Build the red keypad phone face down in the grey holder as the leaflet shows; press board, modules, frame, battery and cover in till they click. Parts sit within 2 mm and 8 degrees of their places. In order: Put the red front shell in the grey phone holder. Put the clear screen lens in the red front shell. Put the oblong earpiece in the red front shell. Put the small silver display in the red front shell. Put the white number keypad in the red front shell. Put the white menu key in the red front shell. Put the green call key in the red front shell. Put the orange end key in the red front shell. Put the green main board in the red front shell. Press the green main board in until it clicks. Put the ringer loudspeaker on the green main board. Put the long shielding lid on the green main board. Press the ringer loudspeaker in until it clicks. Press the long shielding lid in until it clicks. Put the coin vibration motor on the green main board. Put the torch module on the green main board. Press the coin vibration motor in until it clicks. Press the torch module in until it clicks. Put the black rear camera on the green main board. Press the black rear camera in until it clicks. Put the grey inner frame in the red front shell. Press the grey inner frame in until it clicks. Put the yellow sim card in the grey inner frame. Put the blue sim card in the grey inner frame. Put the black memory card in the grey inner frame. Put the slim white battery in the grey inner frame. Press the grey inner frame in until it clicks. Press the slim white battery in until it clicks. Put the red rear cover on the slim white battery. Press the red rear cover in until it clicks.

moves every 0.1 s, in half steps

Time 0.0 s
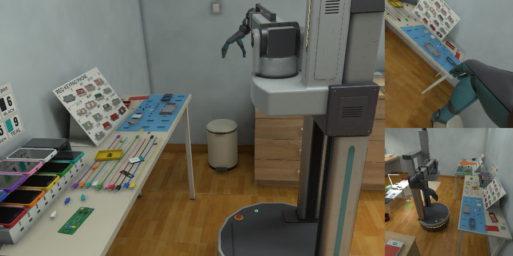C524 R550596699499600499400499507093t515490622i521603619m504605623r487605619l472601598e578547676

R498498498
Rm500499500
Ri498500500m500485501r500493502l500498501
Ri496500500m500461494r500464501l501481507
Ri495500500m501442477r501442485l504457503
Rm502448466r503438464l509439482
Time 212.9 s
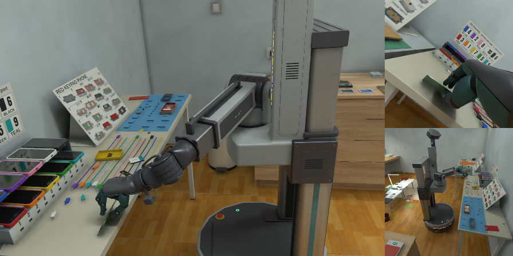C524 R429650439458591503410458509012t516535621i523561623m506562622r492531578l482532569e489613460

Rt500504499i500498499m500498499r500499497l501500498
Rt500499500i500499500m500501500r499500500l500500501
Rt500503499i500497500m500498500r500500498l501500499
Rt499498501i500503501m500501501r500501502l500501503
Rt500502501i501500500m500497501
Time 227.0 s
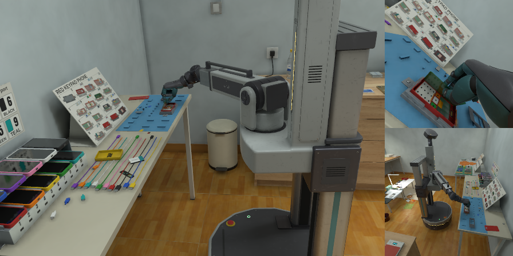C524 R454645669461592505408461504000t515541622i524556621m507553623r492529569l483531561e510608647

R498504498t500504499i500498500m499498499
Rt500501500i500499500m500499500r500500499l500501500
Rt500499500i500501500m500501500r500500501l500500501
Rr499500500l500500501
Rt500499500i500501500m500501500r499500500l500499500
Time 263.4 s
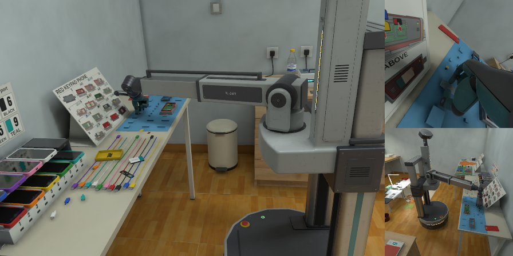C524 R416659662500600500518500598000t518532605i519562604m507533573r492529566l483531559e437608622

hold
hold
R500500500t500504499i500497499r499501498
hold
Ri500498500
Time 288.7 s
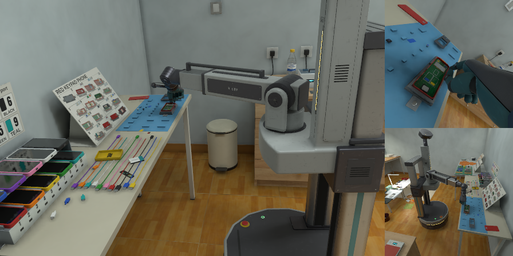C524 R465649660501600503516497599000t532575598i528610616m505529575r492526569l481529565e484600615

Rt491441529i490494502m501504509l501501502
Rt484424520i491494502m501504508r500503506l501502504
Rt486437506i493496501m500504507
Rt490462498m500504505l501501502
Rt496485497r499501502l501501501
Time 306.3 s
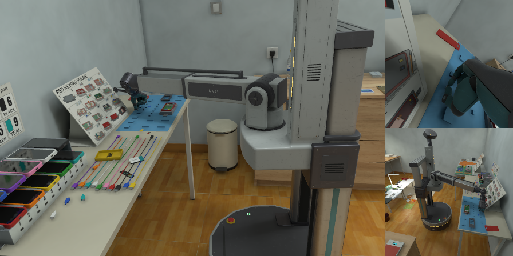C524 R412658676500600499521501598000t518538604i519555603m507533574r492529567l483531559e431607635

hold
hold
hold
R498498500
hold
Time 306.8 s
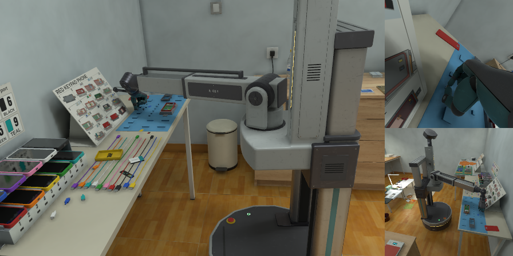C524 R412658676500600499521501598000t518538604i520554603m507533573r492529566l483531559e431607635

hold
R500500498
Rt500504497i500498499
R500498500
R500496500
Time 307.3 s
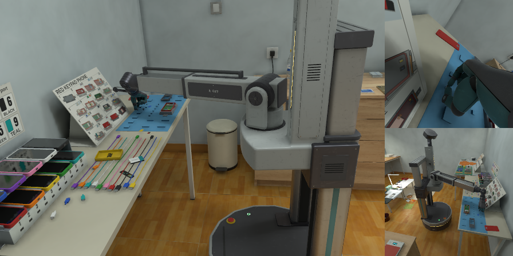C524 R412658676500600499521501598000t517538604i520554603m507533573r492529566l483531559e431607634

R502492500
R504490499
R512484498
R519480494
R519482494
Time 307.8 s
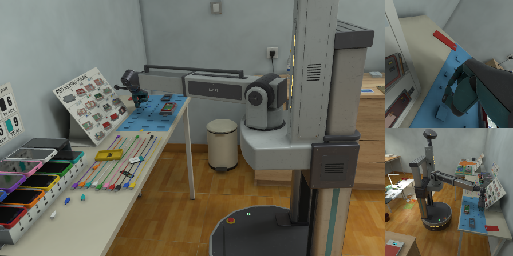C524 R415654675499600499521501598000t517538604i519554603m507533573r492529566l483531559e434604634

hold
R500498500
hold
hold
R511474502
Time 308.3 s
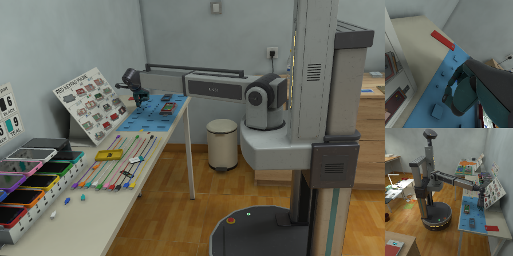C524 R416653675500600499521501598000t517538604i519554603m507533573r492529566l483531559e435603633

R529452505500498500500
R563464510
R591488517500498500500
R606500521500498500500
R605500519502498498500
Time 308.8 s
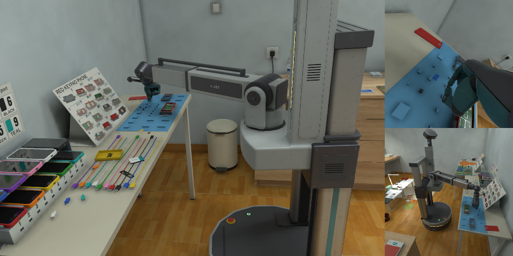C524 R435646678499600499519501598000t517538604i519554603m507533573r492529566l483531559e453597635

R603502519502498498500t500505496
R595506518500496498500
R559522511
R523536504
R502526502
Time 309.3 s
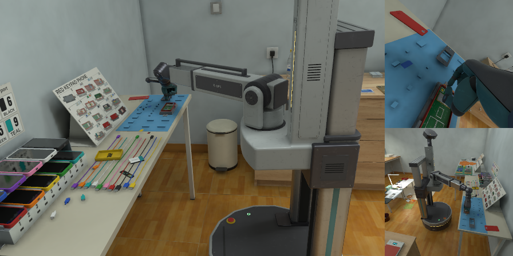C524 R455651682500600500517500599000t517539603i519555604m507533573r492529566l483531559e472601637

hold
hold
hold
R500508498502502500500
R501516496
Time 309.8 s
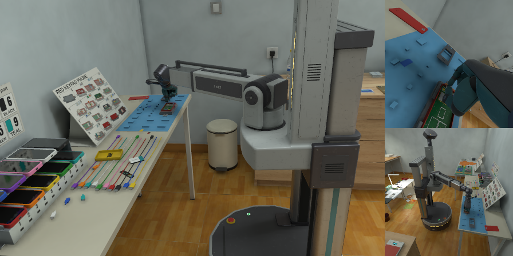C524 R455652682500600500518500598000t517539603i519555604m507533573r492529566l483531559e472602637

R499514496
R498508498t501503498i501496498
R498504500
R500502500i501497498
Rt500501499i500499499r500500499
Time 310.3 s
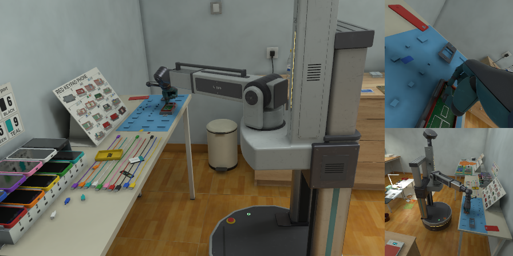C524 R455655682500600501518499598000t517539603i520555604m507533573r492529566l483531559e472604636

Rt499500500i500501500r500499500l500500499
Rt499499500i499501500r499500500l500500499
Rt500498500i500501500r500500499l500500501
Rt500496500i499504501m500501503r500501503l500500503
Rt501495501i499506501l500501505
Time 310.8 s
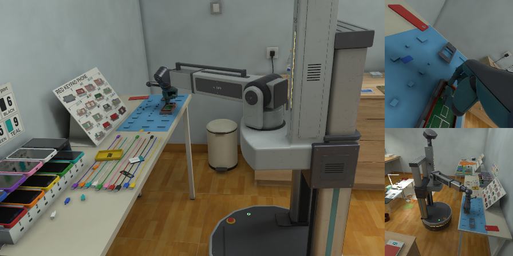C524 R456655682500600501518499598000t517537603i519557604m507533573r492529567l482531559e472604636

Rt500497501i499505501m499502510l500501508
Ri499504501r499500503
Ri499503501r499501503
Ri499503501m500501503r499501503l500500504
Rr500501503l501500502
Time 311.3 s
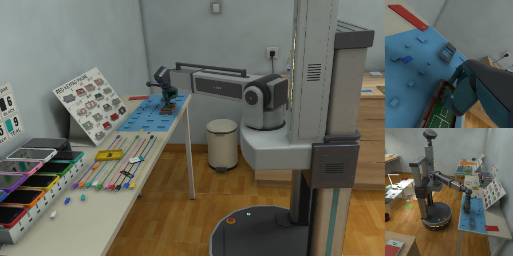C524 R456655682500600501518499598000t517534604i518562604m506535583r492530573l481532566e472604636

Ri500500501m500501502r500501503l501500503
Ri500499500m500501503r500501503l501501502
Rl500501502
R500498500m500501502r500500502l500501502
R504482497
R509466496l501500501
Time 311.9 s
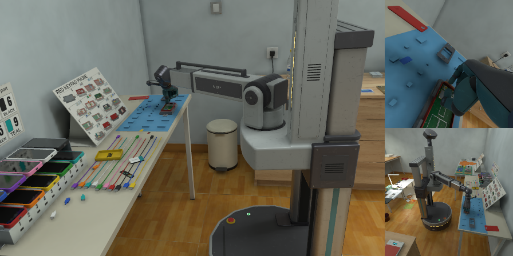C524 R456652681500600501518499598000t517534604i518562605m506536586r492531578l481532570e472603636

R517468495t501500500
R521480492
R513490493
hold
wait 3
Rt503502501i500503501m500501501
